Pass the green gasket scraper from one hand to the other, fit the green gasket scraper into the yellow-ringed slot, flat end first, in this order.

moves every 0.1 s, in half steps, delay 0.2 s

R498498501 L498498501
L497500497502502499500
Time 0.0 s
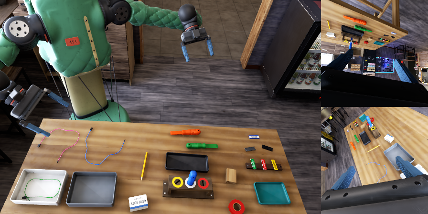C549 R424660368576564486466519408110e273686381 L559665464529560425595487527110e567700608

L495504491505504496500
L492510478508510494500
L487518464513518491500
L486522459517520489500
L490520464517518489500e530448467
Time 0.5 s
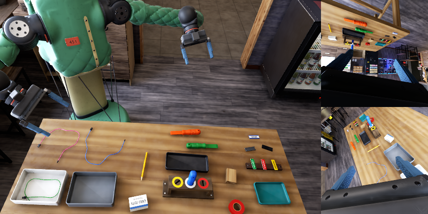C549 R424660368575564486466519408110e273686381 L558667460527562426596483521110e569695607

L490520467515518490500e521502445
L489520465515518490500
L488524458518522487500
L485528452522526486500
L485532445525530484500
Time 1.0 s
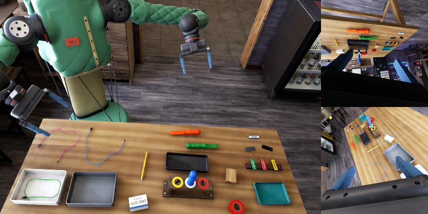C549 R424660368575564486466519408110e273686381 L556674449522571433596471501110e575686598

L482534439527532482500
L481536435530534480500
L481536435532536478500
L482536436532538478500
L484536438532538478500
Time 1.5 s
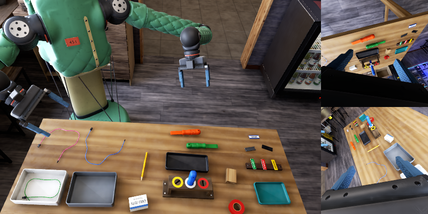C549 R424660368575564486466519408110e273686381 L552684433516583447585461465110e580696570

L485536436532536478460
L485536436532536478460e497484392
L485536436532538478460e504452402
L488534437532536478460e507436413
L488534437530536480465e503432411
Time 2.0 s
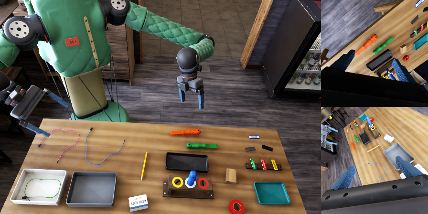C549 R424660367575564486466519408110e272686381 L549694415519593468558464427091e580696541

L487532438528534481500e494446410
L488534437528532481500e489448407
L489536438527532482500e486440409
L495538444525530484500e484446419
L499544456523528483500e480472430
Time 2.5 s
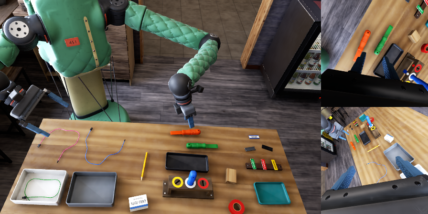C549 R423660367575564486466519408110e272686381 L546705397530595488525480405046e581680518

L502550472518524487500
L505550485515518490500
L508542494509514492500
L506530500506510495500
L504516505
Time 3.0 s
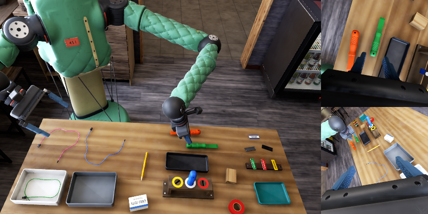C549 R424660367575564486466519408110e272686381 L546718387540592499502498400046e577673503

hold
L500498503500500500500
hold
L500498500
L501504502
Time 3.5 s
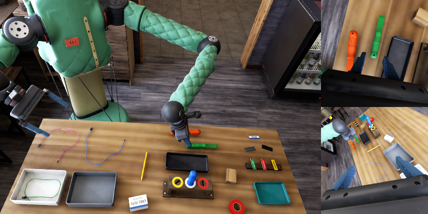C549 R423660368575564486466519408110e272686382 L547721387541591499499500400046e577674503

L504512502
L507526502
L508540501
L510544502
L508536501500502500500
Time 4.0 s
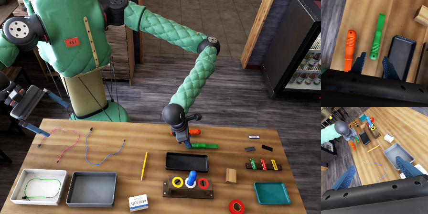C549 R423660368575564486466519408110e272686381 L548726387541591499499500400046e576675503

L507526502
L504516502
L503508503
hold
hold
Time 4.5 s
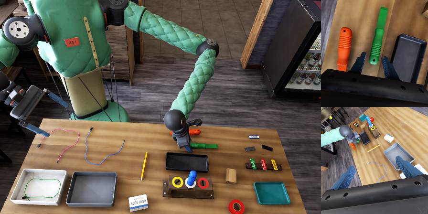C549 R423660367575564486466519408110e272686381 L549734387541591499498500400046e576679504

L501496502499500498460
L501496502499500498460
L500496503500500500460
L500498503500500500471
hold
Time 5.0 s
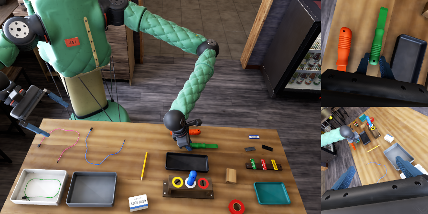C549 R423660367575564486466519408110e272686381 L549734387542591499498500400025e576679504

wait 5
L501496504
hold
hold
L500496503
hold
hold
L501490502
L500482503498500501500
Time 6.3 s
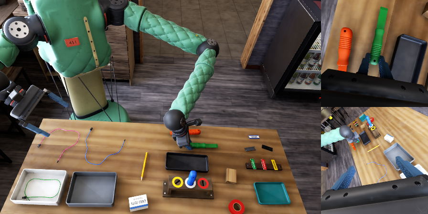C549 R423660367575564486466519408110e272686381 L549734387542591499498500400024e576679504

R511498504504500502500 L498464501498500504500
R525500502511500507460 L498444501495502507500
R550502500519498513460 L489428499492504512500
R572504502528498518460 L475418498489504518500
R592506500536498524460 L454416495484506521500
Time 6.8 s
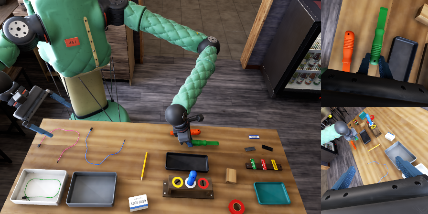C549 R427661367573567489466523409097e277687379 L549725387538592496497497400024e577676505

R603508501543498529500 L435418495482508526500
R605506503546498529500 L422424495481508527500
R605504503547498531500 L413424493479508528500
R606502501547498531500 L410424493479508528500
R606502501546498529500 L410426493479508528500
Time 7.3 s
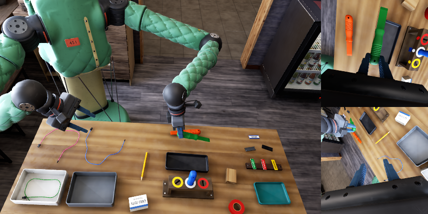C549 R452663367555581519459547422047e315690362 L533705384518596480493481402024e579672507

R606502501546498529500 L407424493479510528500
R602502503546498529500e637476491 L410426493481510530500
R596504505545500528500e617466495 L410426493481508530500
R589504509540500526500e610476503 L410424493479508528500
R570510517532500520500e589486506 L417430492481508524500
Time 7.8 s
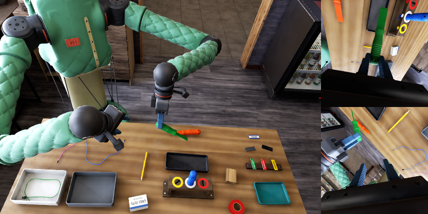C549 R481665367530577557444562445047e354686357 L509685382490592462493461408024e578673505

R552514524527498516500e562486505 L428440493484506521500
R527514522518500511500e535494504 L446456496490504516500
R510510518510500505500e520504504 L465470499493504511500
R500506513504500502500e512512505 L480484501
Re511508504 L493494501498500501500
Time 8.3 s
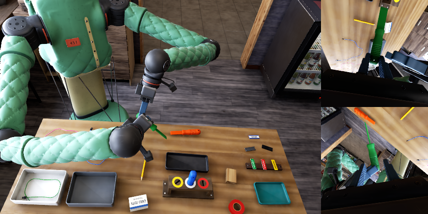C549 R496669372518564575434564461047e372680357 L492670380472582451497448414024e575675500

hold
hold
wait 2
R496494501
R494494502 L494496500
hold
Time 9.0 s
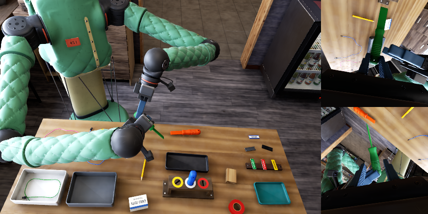C549 R496669372517564575434564461047e372681357 L491670380470581450498447415024e575676499

hold
R498496501
hold
R498498504
R499504508503502500500
R500512516
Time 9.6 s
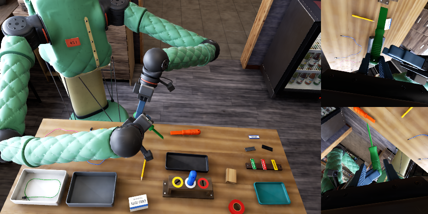C549 R496669373517564575434564461047e372681357 L490669379470581450498447415024e575676499

R502522524503502500500
R505526530
R505522527501500502500
R503510519
R499502511
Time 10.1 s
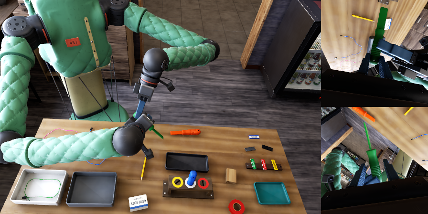C549 R497674378518562576433564463047e371685358 L490669379470581450498447415024e575676499

hold
hold
R497498500500500500460
R498498501500500500460
R498498501500500500460
R497496503500500500463
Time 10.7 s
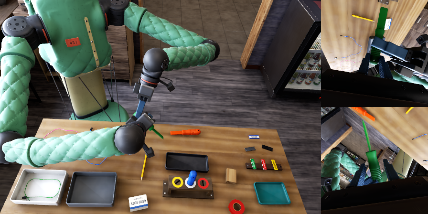C549 R497676380517562577432564463047e371686358 L490669379470581450498447415024e575676499

hold
hold
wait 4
L498498501499500498526
hold
hold
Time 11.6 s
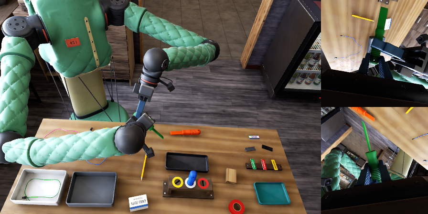C549 R497676380517562576432564464024e371686358 L490669379470581450498447415024e575676499

L497496500500500500500
L496496501
hold
L498496504
L501488507
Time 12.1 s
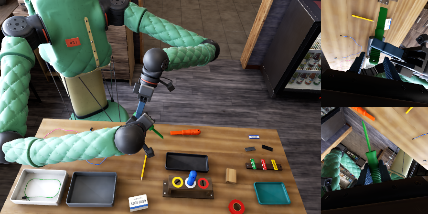C549 R497676380517562577432564464024e371686358 L490669379470581450497447415050e575676499

R500498500502502499500 L506478513
R503498495503504500500 L514466522
R510498487507510505500 L523456533
R519498479513516510500 L538448544
R527500470520524512500 L549450548
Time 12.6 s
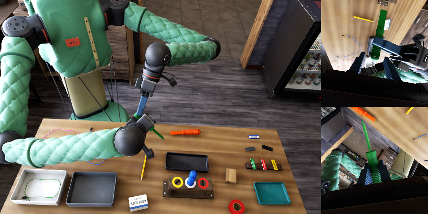C549 R498676379519561577431564466024e371686358 L493664383470581450498447415050e576674501

R536502459526530515500 L551458548
R539502453529536515500 L543468542
R539502451530538517500 L530478529
R540502448531538518500 L516486515
R541500449531538518500 L504492507
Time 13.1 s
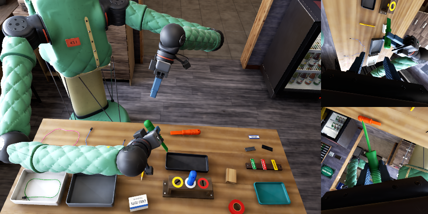C549 R508677368533547582418558500024e374688360 L505654395470581450497447415050e581669513

R542502448531538518500
R542502448532540520500
R542502448532540520500
R543502445531540518500
R540504448530536517500
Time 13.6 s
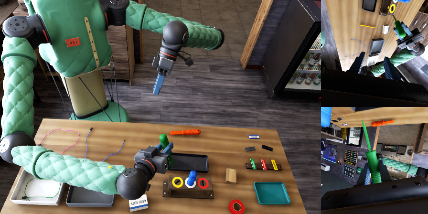C549 R520678354554530578417535544024e377691361 L507653396470581450498447415050e582668516

R537508450527534516500
R533512456524532516500
R526520465520528512500
R518530474515520508500
R508534488511512507500
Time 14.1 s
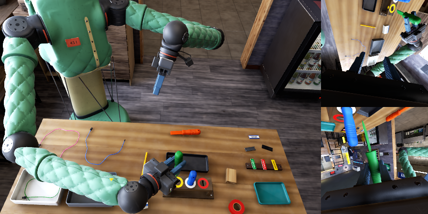C549 R531681341573522565432508573024e379691361 L507653396470581450497447415050e582668516

R503530497505508503500
R498522501501504502500
R496512501501502502500
hold
hold
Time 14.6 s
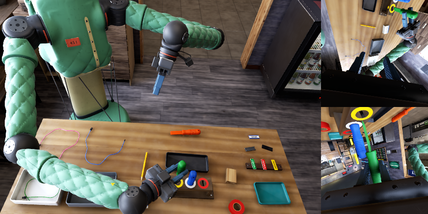C549 R533689338577521560439500579024e378695362 L507653396470581450497447415050e582668516

hold
hold
R498500501
R497504503
R497506503
R496506501
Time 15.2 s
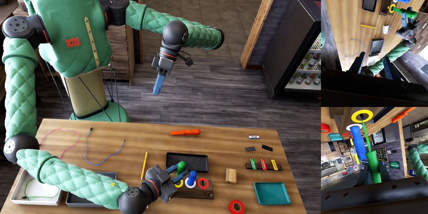C549 R533690338577521560439499579024e378696363 L507653396470581450497447415050e582668516

R497506500
R497506500
R498506501
R497508503
hold
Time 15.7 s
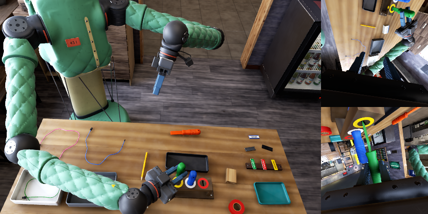C549 R533693338577521560439499579024e378697363 L507653396470581450497447415050e582668516

hold
R497496500
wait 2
R496500501
R496508501
R497520503
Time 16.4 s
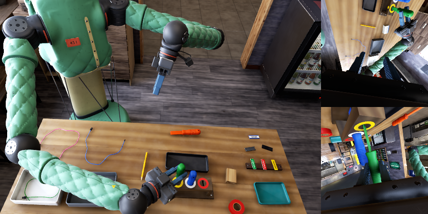C549 R533694338577521560439499579024e378698363 L507653396470581450497447415050e582668516

R498532501
R498538501
R497540500
R496532501e521526516
R497522503e523522515
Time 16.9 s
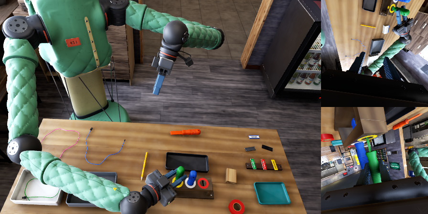C549 R533701338577521560439499579024e378701365 L507653396470581450497447415050e582668516

R497512503e519510510
R497504500
hold
hold
R498500501500502500500
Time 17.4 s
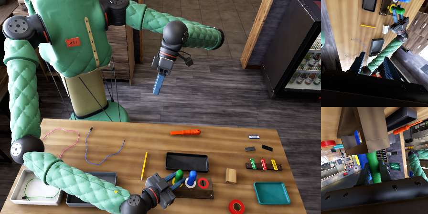C549 R533707338578521560439499579024e379705366 L507653396470581450497447415050e582668516

hold
hold
R497496503
hold
hold
hold
